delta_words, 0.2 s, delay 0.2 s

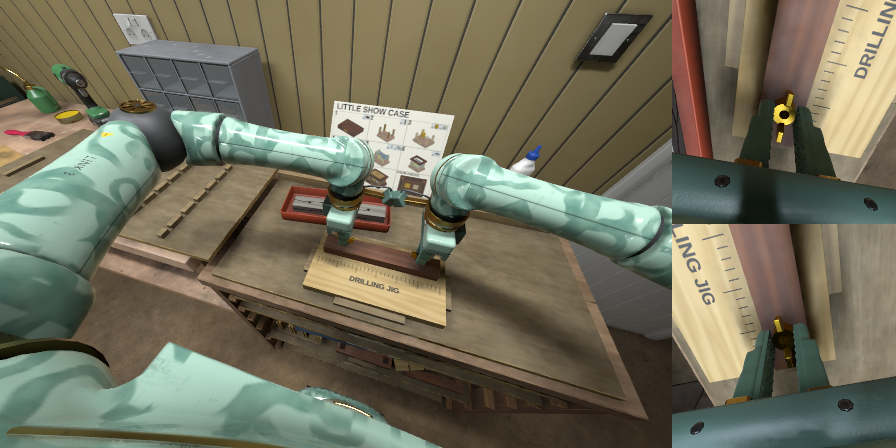R 191 425 268, 0 100 1, 28 0 96, 18. L 21 428 319, 1 100 0, -29 0 -96, 18. Base. Head 17 50. Camera 524, 0 77 64, 100 0 0

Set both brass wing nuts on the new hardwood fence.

R right 1 down 5 tipaway 0 close 18 L right 0 tipaway 0 close 18 B500500500
